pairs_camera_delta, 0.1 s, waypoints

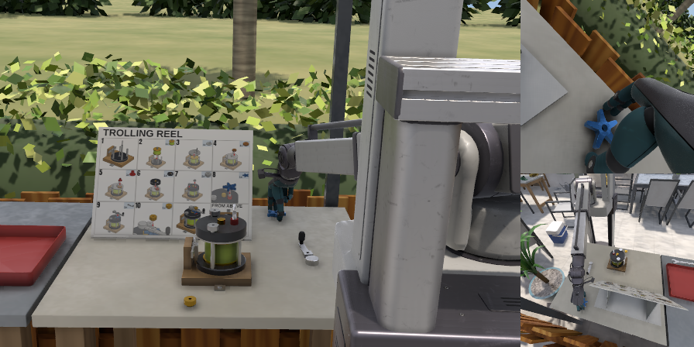R 47 112 1735, -3 96 29, -22 -29 93, 66, tips 15 6 122, 24 88 123, 6 88 123, -8 31 78, -18 32 70. Base. Camera 621, 3 -96 -29

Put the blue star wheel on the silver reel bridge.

position x=-1 y=+1 z=+1 rotation rx=+0.2 ry=+0.0 rz=+0.0 grip=-13 thumb thumb_x=+0 thumb_y=+4 thumb_z=+0 index index_x=+0 index_y=-8 index_z=+0 middle middle_x=+0 middle_y=-8 middle_z=+0 ring ring_x=+0 ring_y=+0 ring_z=-1 little little_x=+0 little_y=+1 little_z=+0 | base forward=+0 left=+0 turn_left=+0.0
